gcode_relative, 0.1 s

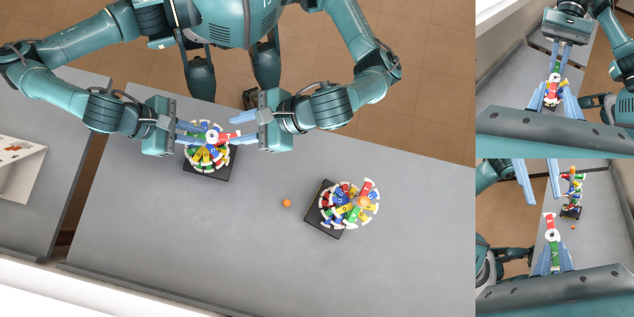R 402 -180 375, 20 70 -69, 96 -26 1, 15. L 425 -99 424, -19 -72 -67, -97 26 0, 33. Base. Camera 618 -155 1110, -19 6 -98, 26 97 1

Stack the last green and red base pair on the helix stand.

T1 G91 G1 X0.0 Y0.0 Z0.0 A0.0 B0.0 C0.0 S0.0
T2 G91 G1 X0.0 Y-0.1 Z-3.1
